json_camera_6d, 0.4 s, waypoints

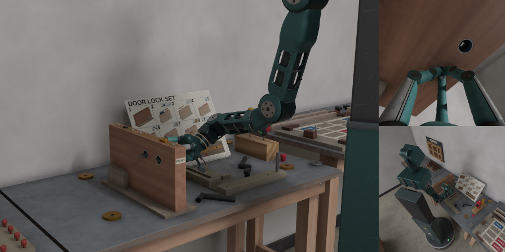R -94 84 1541, -80 9 -59, 12 -94 -31, 4, tips 0 -9 152, 8 5 152, -11 6 153. Base. Camera 592, 0 -97 -23
{"arm": {"position": [-0.094, 0.084, 1.541], "rotation": [0.589, 0.322, -0.741, 0.122, -0.942, -0.313], "gripper": 0.004, "thumb": [0.000, -0.009, 0.152], "index": [0.008, 0.005, 0.152], "middle": [-0.011, 0.006, 0.153]}, "base": [0.000, 0.000, 0.000]}

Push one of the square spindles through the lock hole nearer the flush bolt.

{"arm": {"position": [-0.094, 0.085, 1.541], "rotation": [0.589, 0.322, -0.741, 0.121, -0.942, -0.313], "gripper": 0.011, "thumb": [0.000, -0.014, 0.152], "index": [0.011, 0.006, 0.152], "middle": [-0.013, 0.008, 0.153]}, "base": [0.000, 0.000, 0.000]}
